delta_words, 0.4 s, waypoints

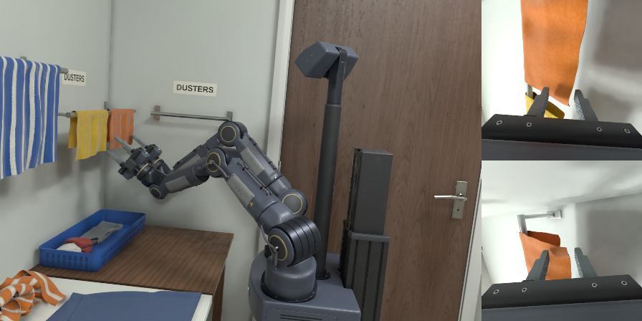R -422 201 1765, -80 -59 14, -59 81 6, 44. L -433 195 1572, -80 -59 7, -59 81 5, 44. Base. Camera 552, 1 13 99, 100 -8 0

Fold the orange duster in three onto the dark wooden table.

R down 1 near 1 close 40 L left 1 tipaway 0 close 40 B500500500
